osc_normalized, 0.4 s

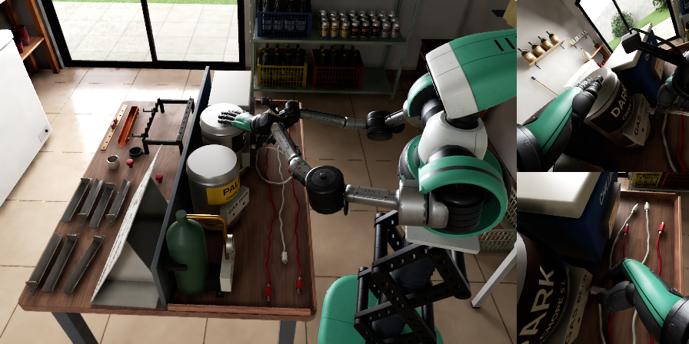R 599 -283 86, 49 46 -74, 19 -89 -42, 3, tips 12 36 124, 17 62 126, 6 45 63, -10 43 56, -22 42 51. L 624 -175 208, 27 -17 -95, -79 52 -32, 31, tips 55 -104 74, 26 -144 96, 3 -155 100, -19 -145 97, -40 -123 85. Base. Camera 291 910 1080, 18 -71 -68, -97 -25 0

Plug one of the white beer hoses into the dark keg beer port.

[0.061, 0.038, 0.007, -0.004, 0.004, -0.006, 1.00, 0.008, 0.000, -0.002, 0.006, 0.008, -0.001, 0.000, 0.000, -0.007, 0.000, 0.000, 0.000, 0.000, 0.000, 0.000, 0.000, 0.000, 0.000, 0.000, 0.000, 0.000, 0.68, 0.000, 0.000, 0.000, 0.007, 0.002, 0.001, 0.009, 0.014, 0.005, 0.000, 0.000, 0.000, 0.000, 0.000, 0.000, 0.000, -0.001, -0.001]
